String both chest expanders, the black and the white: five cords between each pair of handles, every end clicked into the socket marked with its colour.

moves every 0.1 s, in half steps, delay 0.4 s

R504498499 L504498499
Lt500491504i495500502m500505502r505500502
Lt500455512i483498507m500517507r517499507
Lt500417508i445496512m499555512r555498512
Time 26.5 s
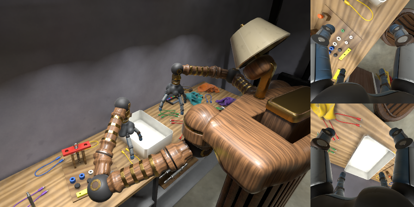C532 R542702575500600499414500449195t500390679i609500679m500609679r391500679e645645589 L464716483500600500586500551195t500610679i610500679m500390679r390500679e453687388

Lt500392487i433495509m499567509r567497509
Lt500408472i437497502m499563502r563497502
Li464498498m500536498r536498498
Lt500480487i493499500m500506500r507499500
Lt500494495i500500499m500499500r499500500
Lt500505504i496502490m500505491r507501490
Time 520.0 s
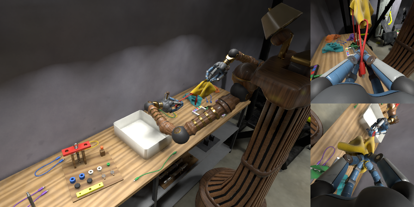C532 R621681640439574470438479575007t500495677i512507679m502522672r488509678e749669706 L562722613591512541537430439000t500506682i509498683m498491682r489500682e549702493

hold
hold
hold
hold
hold
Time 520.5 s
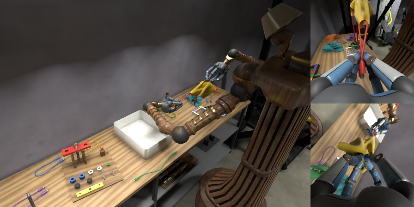C532 R621681640439574470438479575007t500495677i512507679m502522672r488509678e749669706 L561722612591512541537430439000t500506682i509498683m499491682r489500682e548701493

hold
hold
hold
L500500498
L498500498
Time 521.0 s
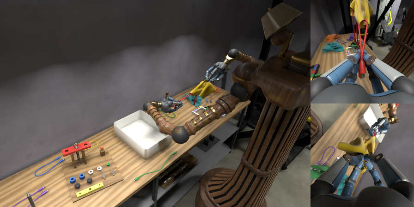C532 R621681640439574470438479575007t500495677i512507679m502522672r488509678e749669706 L561722612591512541537430439000t500506682i509498683m499491682r489500682e548701493

L495500497
L495500497
L495500497
L495500495
L495502495
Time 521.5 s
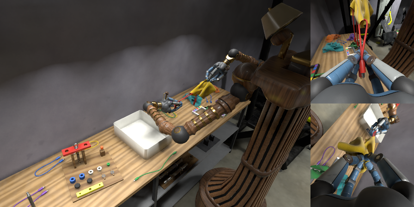C532 R621681640439574470438479575007t500495677i512507679m502522672r488509678e749669706 L560722612591512541537430439000t500506682i509498683m499491682r489500682e548701493

L493502495
L493500495
L495500497
L495500497
L497500496
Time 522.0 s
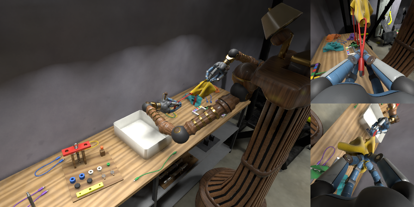C532 R621681640439574470438479575007t500495677i512507679m502522672r488509678e749669706 L559723611591512541537430439000t500506682i509498683m499491682r489500682e548701493

hold
L500500498
hold
hold
hold
